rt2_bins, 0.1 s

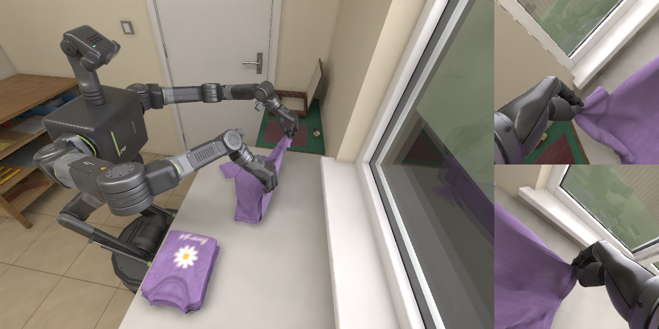R 647 -71 166, 14 0 -99, 99 -1 14, 0, tips 15 50 120, 23 56 126, 3 55 126, -12 49 122, -27 51 109. L 717 237 184, 19 -6 -98, -94 29 -20, 0, tips 13 -43 124, 22 -50 126, 5 -52 126, -12 -47 122, -28 -49 109. Base. Camera 666 -626 749, -12 74 -66, 99 16 1

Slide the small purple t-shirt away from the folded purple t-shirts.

0 122 131 135 129 129 127 255 128 128 128 128 128 128 128 128 128 128 128 128 128 128 128 125 131 132 130 130 126 255 128 128 128 128 128 128 128 128 128 128 128 128 128 128 128 128 128 128
